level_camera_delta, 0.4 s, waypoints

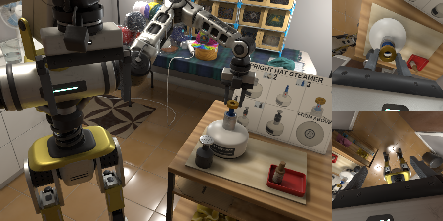R -121 241 409, 0 100 0, -91 0 -42, 110. L 262 514 879, 0 100 0, 95 0 -31, 42. Base. Camera 735, 2 54 84, 100 -3 0

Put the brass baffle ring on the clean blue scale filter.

R500500500 L500516501500500499490 B499500500
